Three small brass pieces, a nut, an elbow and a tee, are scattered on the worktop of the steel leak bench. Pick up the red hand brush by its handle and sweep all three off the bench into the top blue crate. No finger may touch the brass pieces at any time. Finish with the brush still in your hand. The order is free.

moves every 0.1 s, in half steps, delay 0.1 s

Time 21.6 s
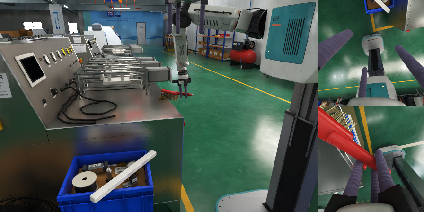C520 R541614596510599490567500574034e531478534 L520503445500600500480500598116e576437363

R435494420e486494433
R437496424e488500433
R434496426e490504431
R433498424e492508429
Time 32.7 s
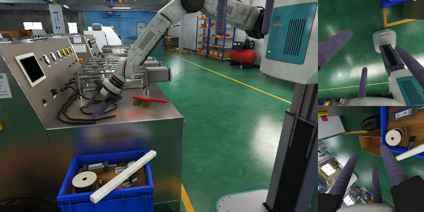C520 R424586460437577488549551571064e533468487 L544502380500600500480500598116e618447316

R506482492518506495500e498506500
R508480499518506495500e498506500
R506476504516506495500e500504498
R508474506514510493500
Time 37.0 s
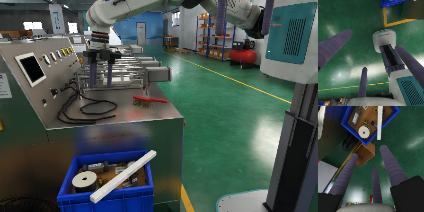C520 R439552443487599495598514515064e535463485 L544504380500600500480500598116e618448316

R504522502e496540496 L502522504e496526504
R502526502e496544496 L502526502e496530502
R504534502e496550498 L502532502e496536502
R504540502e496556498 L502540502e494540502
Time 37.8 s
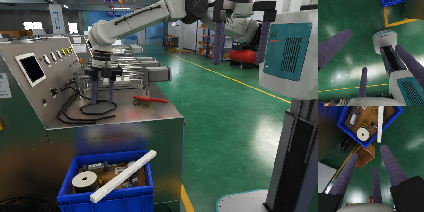C520 R439569442487599495598514515064e535480485 L544521380500600500480500598116e618465316

R504538502e496554498 L502538502e496540502
R504538502e496554496 L504536502e496540502
R504538504e496554496 L502536504e494540502
R502538502e496556498 L502540504e494542502
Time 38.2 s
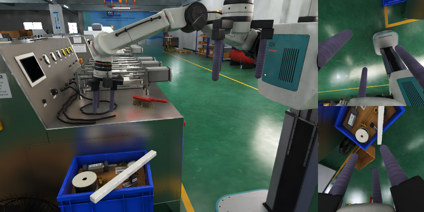C520 R439578442487599495598514515064e535489485 L544530380500600500480500598116e618474316

R502540502e496556498 L502542502e494542502
R502538504e496554498 L502538502e496540502
R504540502e496554498 L502538502e496540502
R504542502e496554498 L502540502e494542502
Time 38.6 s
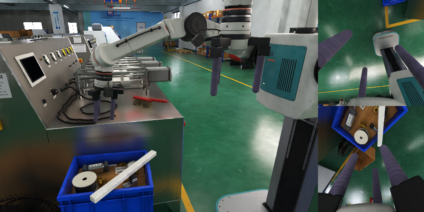C520 R439587442487599495598514515064e535498485 L544540380500600500480500598116e618483316

R504540502e496554498 L502540502e494542502
R502536502e496554498 L502538502e496540502
R502536502e496552498 L502536504e496540502
R504540504e496552498 L502538504e494540502
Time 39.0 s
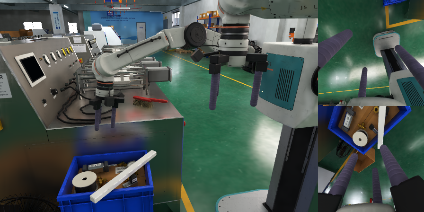C520 R439597442487599495598514515064e535508485 L544549380500600500480500598116e618492316

R504540504e496554498 L502540502e496542502
R502540502e496556498 L502542502e496544502
R502538502e496556498 L502540502e496542502
R504542502e496554498 L502540502e496542502
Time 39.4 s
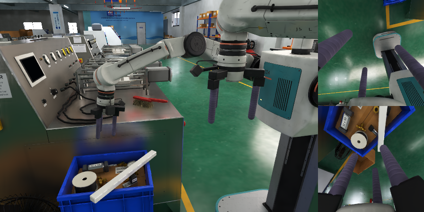C520 R439606443487599495598514515064e535517485 L544558380500600500480500598116e618501316

R504540502e496554498 L502538502e496542502
R502540502e496554498 L502540502e496544502
R502540502e496556498 L502542502e494544502
R502542502e496556498 L502542502e496544502
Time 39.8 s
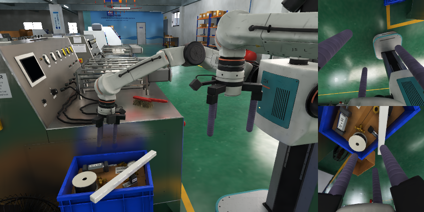C520 R439616443487599495598514515064e535527485 L544568380500600500480500598116e618511316

R502542502e496554498 L502542502e496544502
R504540502e496552498 L502540504e496542502
R504540502e496552498 L502540504e496542502
R502542502e496554498 L502540502e496542502
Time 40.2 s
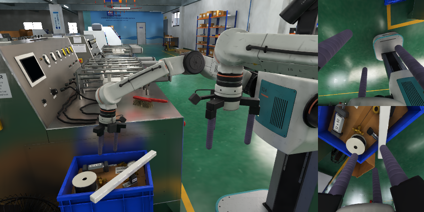C520 R439625442487599495598514515064e535536485 L544577380500600500480500598116e618521316

R502540502e496554498 L502540502e496542502
R502538502e496554498 L502540502e496542502
R502538502e496552500 L502538502e496542502
R504540502e496552498 L502538502e496542500
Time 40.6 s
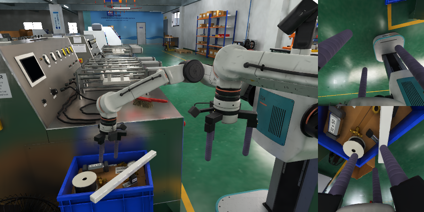C520 R439634442487599495598514515064e535546485 L544587380500600500480500598116e618530316

R504540502e496552498 L502540502e496542502
R502540502e496554498 L502542502e496542502
R502540502e496552498 L500540502e496542502
R502536502e498550498 L500536502e496540502
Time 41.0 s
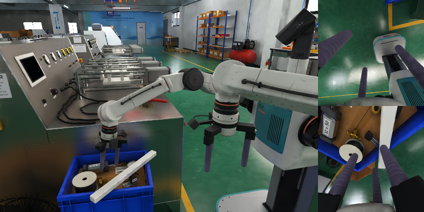C520 R439644443487599495598514515064e535555485 L544596380500600500480500598116e618539316

R502530502e498548498 L502530502e498538502
R502522502e498542500 L502522502e498532502
R504516502e498532500 L502516502e496522502
R502510502e496522498 L502510502e496512502
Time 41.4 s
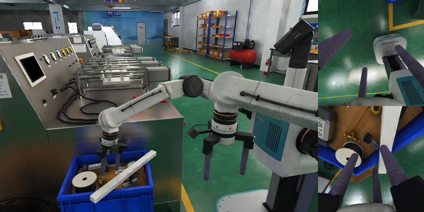C520 R439650443487599495598514515064e535562485 L544602380500600500480500598116e618546316

hold
hold
hold
R496514504498500500488
R488528505496498500500
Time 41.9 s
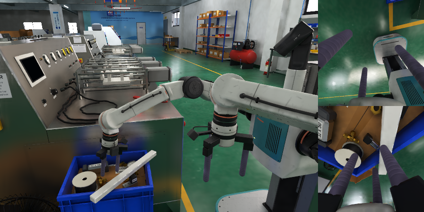C520 R439650443487599494598514515064e535563485 L544602380500600500480500598116e618546316

R484540505494498500500
R484544503
R488548499498500500500
R494548498498500500500
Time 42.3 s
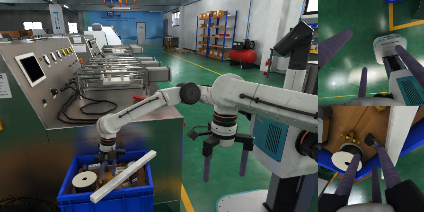C520 R435660443487599491598514515052e532575485 L544602380500600500480500598116e618546316

R498544496
R500536496
R506522494
R512510493
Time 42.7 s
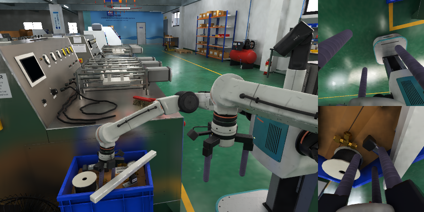C520 R435669442488599491598513515052e531581484 L544602380500600500480500598116e618547316

R512500495
R512500495
hold
hold
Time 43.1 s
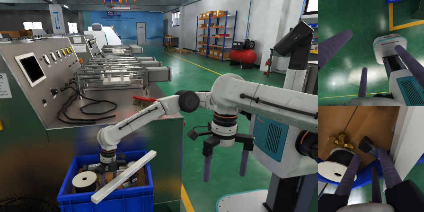C520 R437670440488599491598514515052e531578483 L544602380500600500480500598116e618547316

hold
hold
R502510502
R500522500
R498530500
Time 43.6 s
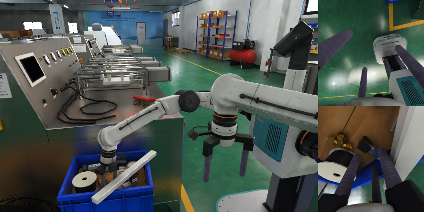C520 R436672440488599491598514515052e531581483 L544602380500600500480500598116e618547316

R496530500
R498524500
R502514500
R502504500
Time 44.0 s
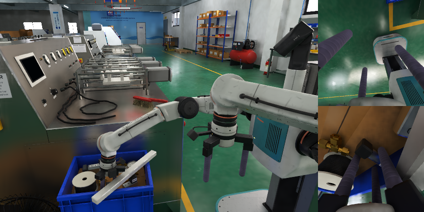C520 R435678439488599491598513515052e531587482 L544602380500600500480500598116e618547316

hold
hold
R504500502500500500484
hold
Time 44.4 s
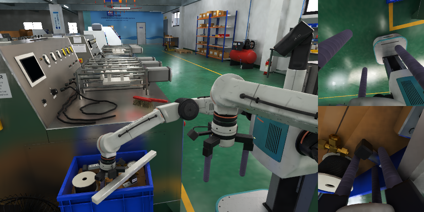C520 R435678439488599491598513515052e531588482 L544602380500600500480500598116e618547316

hold
R502500502
R502498502
R502488502
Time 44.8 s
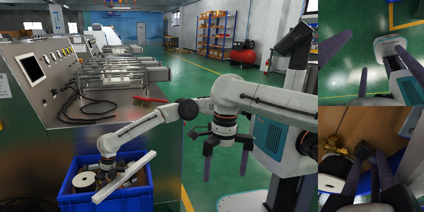C520 R435678439488599491598513515039e531589482 L544602380500600500480500598116e618547316

R502478502500500502496
R502466506
R501462512
R497468522
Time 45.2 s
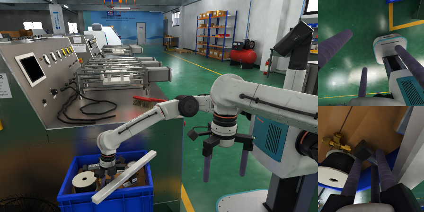C520 R435672440487599491598514515039e531583483 L544602380500600500480500598116e618547316

R494472530
R498460528
R505440522
R509422521
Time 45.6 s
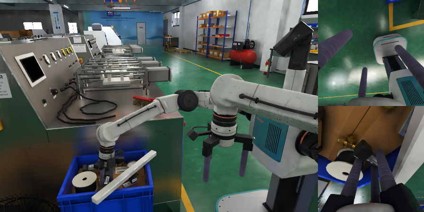C520 R434666445487599491598514515039e531579486 L544602380500600500480500598116e618547316

R513414517
R513424513
R511442511500500498500
R507470508
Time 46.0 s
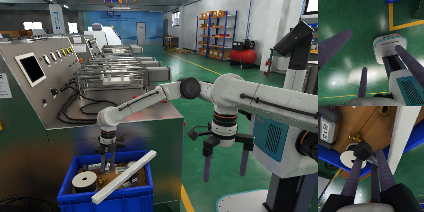C520 R436648448487599491598514515039e534563490 L544602380500600500480500598116e618547316

R504490504
hold
hold
R502496502
hold
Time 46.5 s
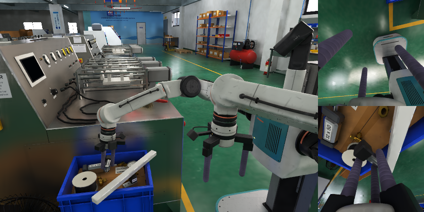C520 R436647448488599491598514515039e534563490 L544602380500600500480500598116e618547316

R507488508504494498500
R515472521512482497500
R524450534522470493500
R531436544529462490500
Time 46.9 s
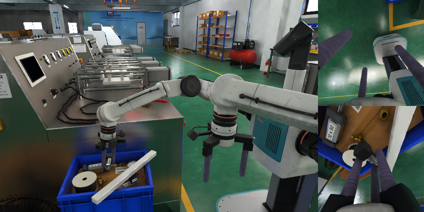C520 R438643451490599496596511525039e535560490 L544602380500600500480500598116e618547316

R533432550533458490500
R533430554533456488500
R533432554533456486500
R533440552533458484500
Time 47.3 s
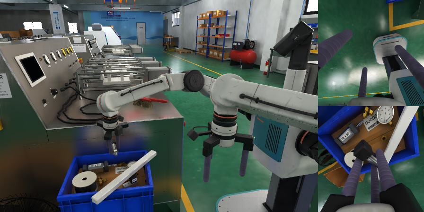C520 R443631461495599515586497552039e537555489 L544602380500600500480500598116e618547316

R535446550533458482500
R533452552533458480500
R533454552533458478500
R533456552533460478500
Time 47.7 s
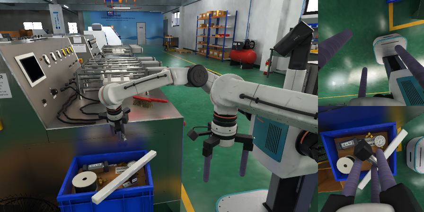C520 R451618473499592540559468574039e541547488 L544602380500600500480500598116e618547316

R533456552532460476500
R531462552532462474500
R531468552532464472500
R531472552532464470500
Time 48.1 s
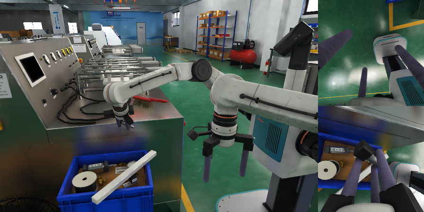C520 R457609484500579561528442576039e545541488 L544602380500600500480500598116e618547316

R531472550530464470500
R529474550530466470500
R529476550532468470500
R529480548532470466500
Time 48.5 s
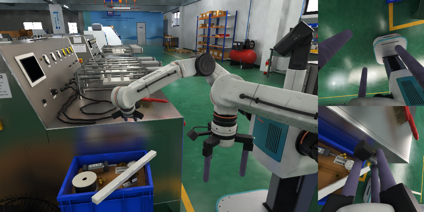C520 R464604495498563577492423563039e549535491 L544602380500600500480500598116e618547316

R529484548530470464500
R529486548530472464500
R529488548532474464500
R529490548532474464500
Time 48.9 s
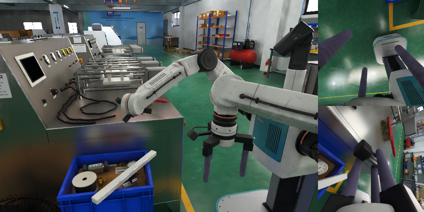C520 R470601505493544589458417538039e552531495 L544602380500600500480500598116e618547316

R529490546532476464500
R529492546532478462500e498498528
R527496546533480460500
R527500548533482460500
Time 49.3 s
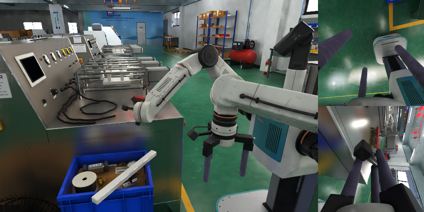C520 R476599515485524596431428507039e553529501 L544602380500600500480500598116e618547316

R529500546535484460500
R529500544535484460500
R527500544533484460500
R527502546535486460500
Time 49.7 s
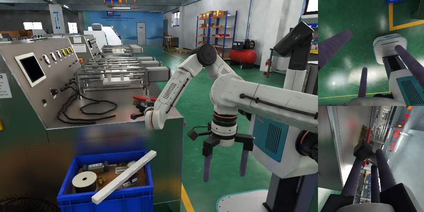C520 R481600525476504597413455481039e553528507 L544602380500600500480500598116e618547316

R527504544537488460500e492508526
R527504542537490460500e490508527
R526508540532492464500
R522516533528492470500
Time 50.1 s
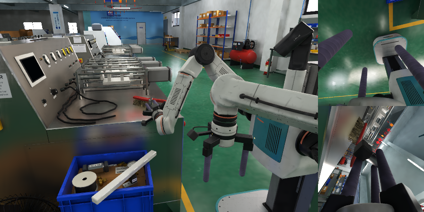C520 R486601533467489594407486466039e552529512 L544602380500600500480500598116e618547316

R515526523519494477500
R509532513509498489500
R504532504
R502524500500500500500
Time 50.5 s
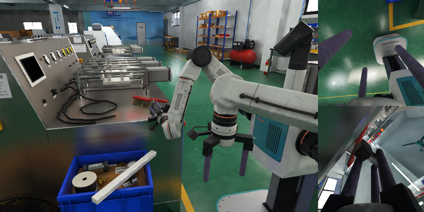C520 R490606538461481590408508461039e549532513 L544602381500600500480500598116e618547316

R502518500
R502512502
R502508502
hold
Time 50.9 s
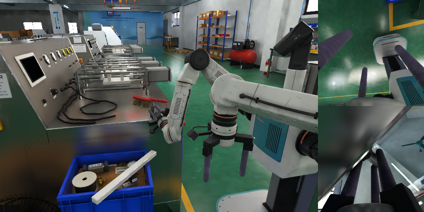C520 R490611538460481590408508461039e547535511 L544602380500600500480500598116e618546316

hold
R502504502500500500511
hold
hold
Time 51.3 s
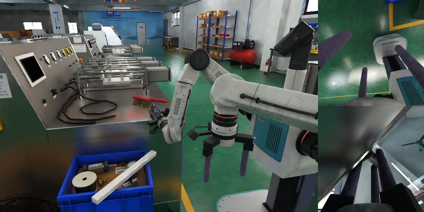C520 R490611538460481590408508461048e547535510 L544602380500600500480500598116e618547316

hold
R504502500
R506500492
R513500483
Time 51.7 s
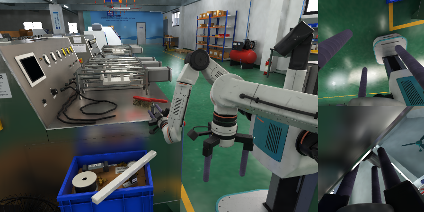C520 R490611538460481590408508461049e547535510 L544602381500600500480500598116e618547316

R518496469
R520492461498502504500
R518488467489504517500
R515488477480506531500
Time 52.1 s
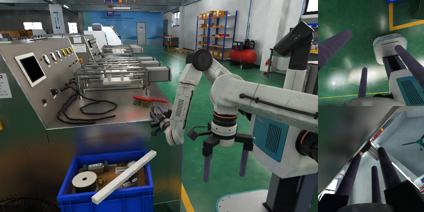C520 R493610530462482591408502462050e549533501 L544602380500600500480500598116e618547316

R513486489473510542500e515488477
R510486495467514552500e519484485
R510488497464514556500e521480489
R510486497464512556500
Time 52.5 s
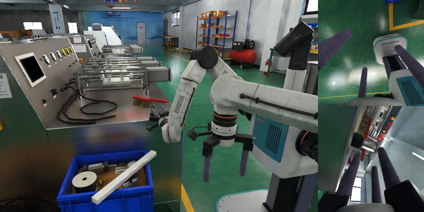C520 R496607528476492597412460475050e554529497 L544602380500600500480500598116e618547316

R508486497465514554500
R506488496467516554500
R506486496470518556500
R508486497472522556500
